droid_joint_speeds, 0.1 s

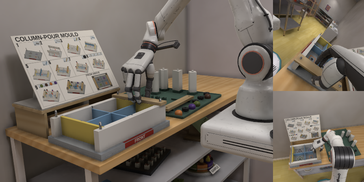R joints 12 17 114 20 77 -147, 509 42 111, 1 2 -100, -1 100 2, 47, tips 22 32 177, 34 101 179, 9 101 178, -14 58 85, -31 57 77. Torso joints 572. Base. Camera -218 1007 426, 60 -77 -23, -79 -61 -4

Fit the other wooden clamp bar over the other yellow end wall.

[0.02, -0.04, -0.01, -0.04, 0.06, 0.01, 0.66, 0.000, 0.000, 0.000, 0.000, 0.000, 0.000, 0.000, 0.000, 0.000, 0.000, 0.000, 0.000, 0.000, 0.000, 0.000, 0.000, 0.000, 0.000, 0.00]
